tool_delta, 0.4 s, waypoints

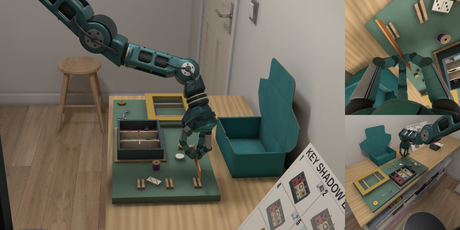R 106 713 1156, 0 100 0, -59 0 81, 0, tips 0 -7 151, 9 5 153, -6 4 152. Base. Camera 803, 2 45 89, 100 -5 0

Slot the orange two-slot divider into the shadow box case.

R503521480500501500499t500510494i482490489m515491490 B500500500
